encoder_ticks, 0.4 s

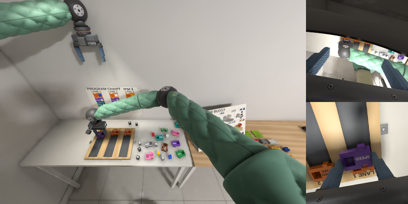R joints 80 -14 -109 75 -95 66 88, 615 416 60, -1 8 -100, -5 100 8, 57. L joints 121 55 -104 100 109 -99 45, 755 353 575, 0 0 -100, 0 -100 0, 110. Torso joints 748. Camera 151 10 758, 77 0 -63, 0 -100 1
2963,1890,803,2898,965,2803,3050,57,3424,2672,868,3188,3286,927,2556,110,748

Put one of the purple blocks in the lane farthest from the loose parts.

2957,1882,801,2892,953,2793,3089,47,3424,2672,868,3188,3286,927,2556,110,748
